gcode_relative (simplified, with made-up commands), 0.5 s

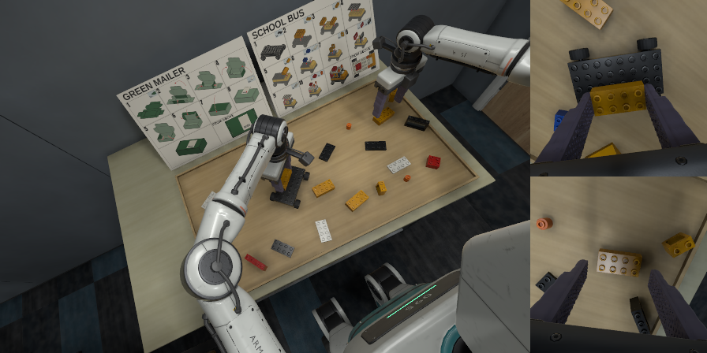R 577 -373 72, 0 0 -100, 7 -100 0, 78. L 549 33 80, 1 0 -100, -63 78 0, 62. Base. Camera 239 128 811, 43 -6 -90, -49 -85 -17

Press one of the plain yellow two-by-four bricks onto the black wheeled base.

T2 G91 G1 X-0.3 Y0.0 Z-19.5 A0.0 B0.0 C0.0 S52.6
